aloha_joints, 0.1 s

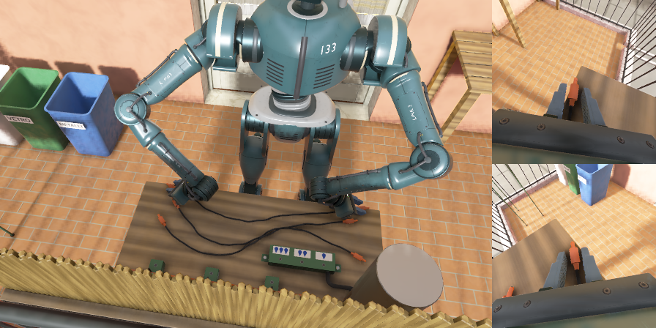R joints 60 48 -106 99 60 -106 0, 293 -370 16, -34 -66 -67, -90 44 1, 26. L joints 71 24 -125 102 71 -101 13, 285 253 16, -17 73 -67, 98 22 -1, 26. Torso joints 487. Base. Camera 880 -37 1043, -57 -8 -82, -14 99 0
[1.241, 0.422, -2.190, 1.784, 1.243, -1.765, 0.232, 0.24, 1.039, 0.835, -1.853, 1.733, 1.042, -1.845, -0.005, 0.23, 0.487, 0.000, 0.000, 0.000]

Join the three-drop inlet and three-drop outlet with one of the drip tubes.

[1.239, 0.421, -2.191, 1.781, 1.242, -1.764, 0.232, 0.00, 1.038, 0.835, -1.853, 1.734, 1.042, -1.846, -0.005, 0.00, 0.487, 0.000, 0.000, 0.000]
